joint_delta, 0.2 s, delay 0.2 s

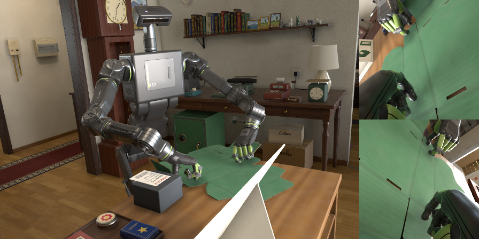R joints 49 35 -52 66 92 -59 -75, 575 -188 3, 21 6 -98, 16 98 9, 26, tips 16 19 106, 17 75 108, 7 43 74, -10 40 66, -21 40 59. L joints 49 27 -55 71 80 -55 -59, 572 89 3, 21 -5 -98, -18 98 -9, 25, tips 16 -19 107, 17 -75 108, 6 -44 74, -10 -40 66, -21 -39 59. Torso joints 421. Base. Camera 1386 -717 490, -82 52 -25, 55 83 -7

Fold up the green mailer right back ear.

R497498500495500502495501t500500500i500500500m500500500r500500500l500500500 L500496500492501501495501t500501501i500500500m500500499r500500500l501500499 B500500500
